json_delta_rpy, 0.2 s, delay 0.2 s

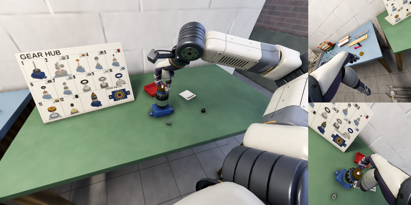R 453 -334 1002, 0 0 -100, 99 -17 0, 43, tips 15 18 124, 23 76 126, 6 76 125, -10 40 66, -21 39 60. L 375 499 1090, 0 0 -100, -100 0 0, 96, tips 15 12 123, 21 -106 124, 4 -106 125, -13 -107 122, -28 -104 102. Base. Head -36 41. Camera 118 -50 1292, 62 -44 -65, -58 -81 0

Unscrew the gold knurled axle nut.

{"right": {"position": {"x": -0.1, "y": -0.1, "z": 0.2}, "rotation": {"roll": -0.1, "pitch": 0.0, "yaw": -23.1}}}
